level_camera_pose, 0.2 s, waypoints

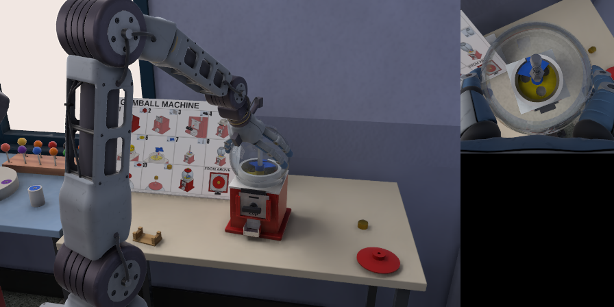R 70 506 1129, 33 83 45, 81 -1 -58, 126, tips 19 -86 138, 18 85 139, -18 87 138, -18 -87 137. Base. Camera 728, -1 41 91, 100 1 0
R517626532533583545581499442126t500500500i500500500m500500500r500500500 B500500500

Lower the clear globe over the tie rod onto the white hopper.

R517627532533583545581499442126t499485488i500517490m500516489r500485491
